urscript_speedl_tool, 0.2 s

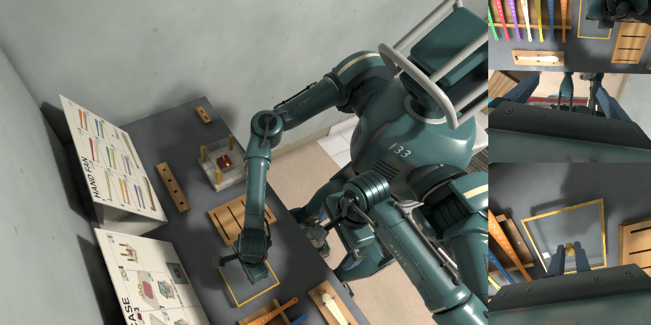R 48 946 311, 0 100 0, -48 0 88, 19. L 230 698 302, 0 100 0, -32 0 95, 110. Base. Camera 1768, 3 81 59, 100 -4 0

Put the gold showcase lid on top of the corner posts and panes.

speedl(in_tool([-0.018, 0.065, -0.164, 0.00, 0.00, 0.00]), a=5) # right
rq_move(230) # right
speedl(in_tool([0.000, 0.000, 0.000, 0.00, 0.00, 0.00]), a=5) # left
rq_move(0) # left
set_base([0.000, 0.000, 0.00])
